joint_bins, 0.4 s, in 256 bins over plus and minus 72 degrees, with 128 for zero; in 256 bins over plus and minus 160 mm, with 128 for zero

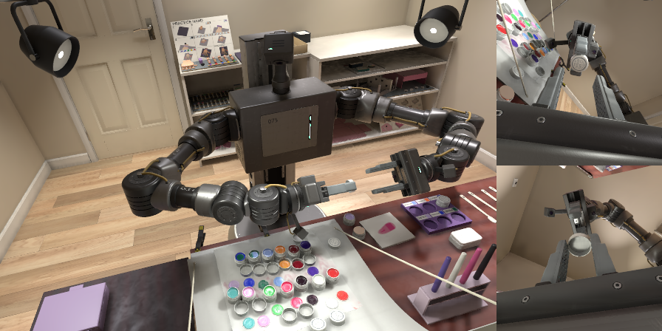R joints 93 42 -90 108 -2 23 47, 535 -14 149, 3 100 -3, -71 1 -70, 31. L joints 82 46 -74 105 -13 33 132, 536 62 151, -3 -100 0, -71 2 71, 41. Torso joints 402. Base. Camera 1029 -355 623, -81 17 -57, 26 96 -8

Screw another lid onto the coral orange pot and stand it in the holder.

127 125 129 127 129 127 127 63 128 128 128 128 128 128 128 95 128 128 128 128
